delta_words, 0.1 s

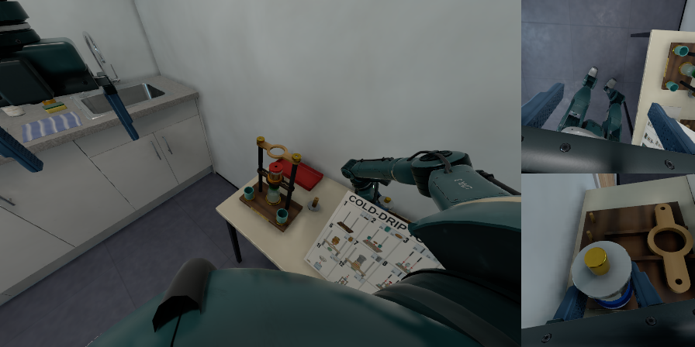R 485 587 397, 66 64 -39, -51 0 -86, 49. L -258 152 212, 0 100 1, 79 -1 61, 110. Base. Head -18 45. Camera 665, 0 71 71, 100 0 0

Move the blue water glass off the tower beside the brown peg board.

R right 1 down 1 open 20 L right 1 away 1 tipaway 0 B500500500 E500500
